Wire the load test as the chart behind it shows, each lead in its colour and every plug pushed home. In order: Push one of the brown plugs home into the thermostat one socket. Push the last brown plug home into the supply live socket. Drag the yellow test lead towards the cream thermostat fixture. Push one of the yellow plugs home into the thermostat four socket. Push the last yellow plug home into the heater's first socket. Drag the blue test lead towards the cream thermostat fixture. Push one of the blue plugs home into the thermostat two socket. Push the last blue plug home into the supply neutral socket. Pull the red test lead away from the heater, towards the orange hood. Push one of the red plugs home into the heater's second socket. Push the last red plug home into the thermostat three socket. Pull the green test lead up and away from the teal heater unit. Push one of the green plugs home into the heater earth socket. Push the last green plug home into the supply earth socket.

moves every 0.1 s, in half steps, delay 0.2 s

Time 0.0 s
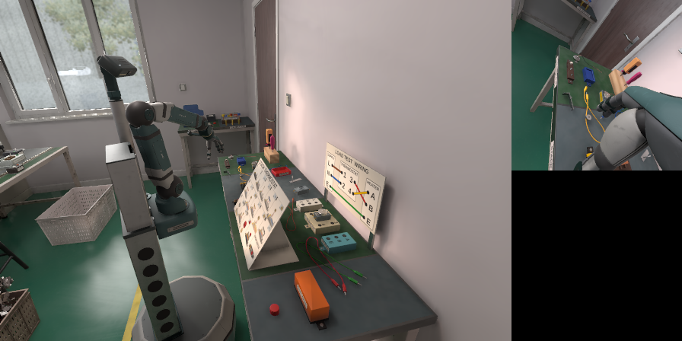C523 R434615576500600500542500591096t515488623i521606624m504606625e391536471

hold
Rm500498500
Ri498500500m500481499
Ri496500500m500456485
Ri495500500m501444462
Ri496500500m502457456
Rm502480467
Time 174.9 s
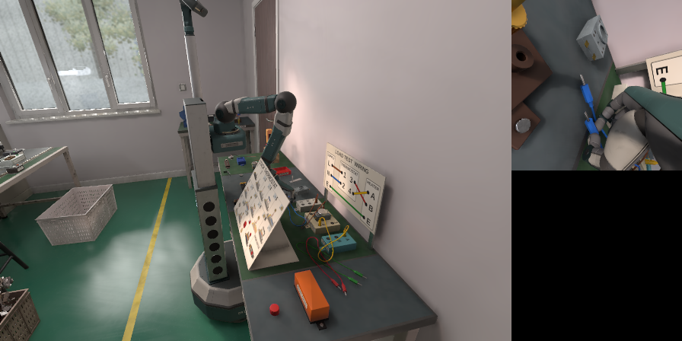C523 R533671522503588453600500505000t518535606i519555607m507544563e530540527

R492496508526526498500
R492498510532534497500t500502499i500496499m500500501
R493498512534540494500t500501499i500497499m500500503
R493500512535542492500m500500504
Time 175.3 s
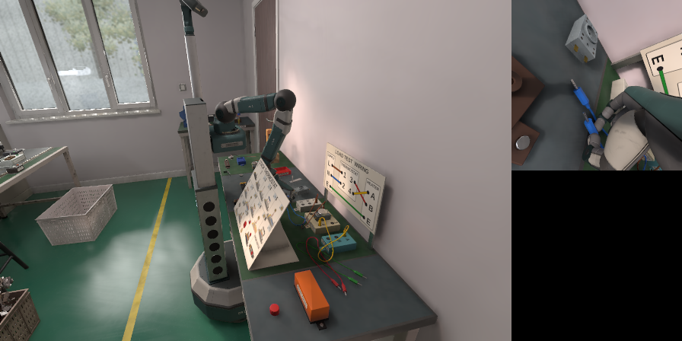C523 R532670524498594466600499491000t518535606i519555608m507544562e530537527

R494502508533544490500
R495500503532546486500m500500502
R497500503529546483500
R499502502528546481500
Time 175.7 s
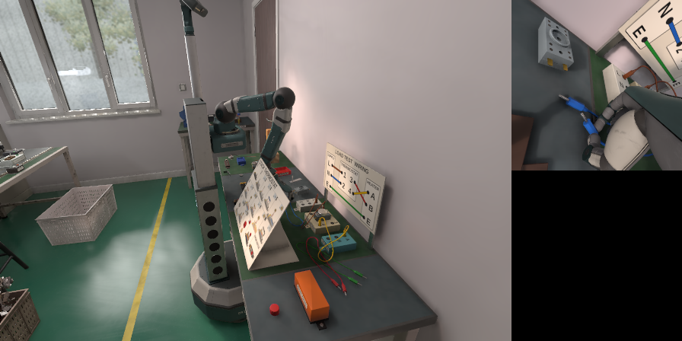C523 R531671527498600491591498460000t518534606i519555608m507544566e529535526

R499502502528546481500
R499502502526544480500
R500502502525542474500
R503502503523542468500
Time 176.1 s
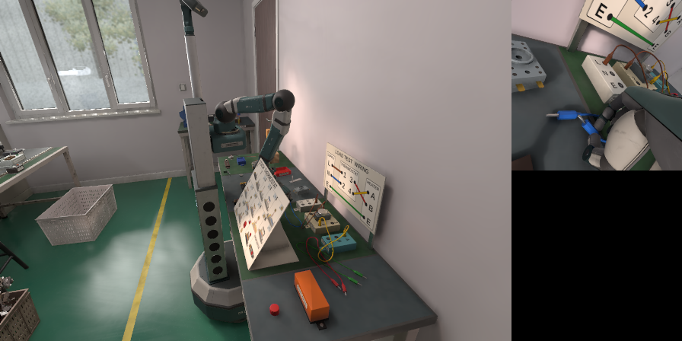C523 R531671529513599511572498431000t517535606i519555608m507544567e528537524

R505504503523540466500
R507504503522538464500t501502499i501496498
R509504504520534461500i501495498
R509504504519530457500t501503499m500500499
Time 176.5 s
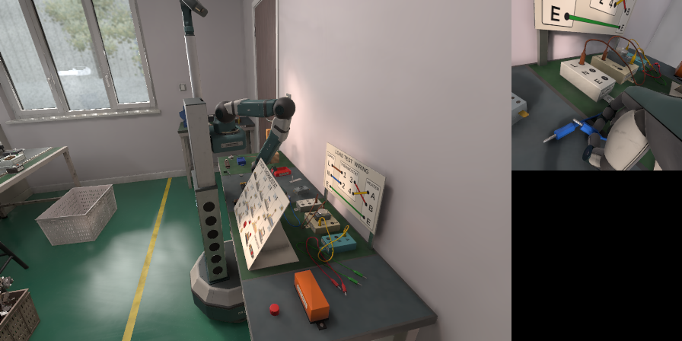C523 R533671530540590519547498412000t517535606i519555608m507544567e529545522

R509504504516526455500i501495497m500500498
R509506504514522456500t501504498i501495497m500500497
R509506504512514464500
R507504503509508475500m500501498
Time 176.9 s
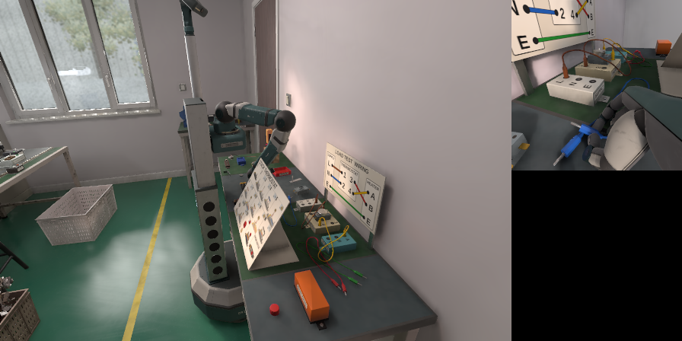C523 R536671531569570519527499404000t517534606i519555608m507544565e529559523

R504504501503504487500
hold
hold
R502488501t501505497i501494497
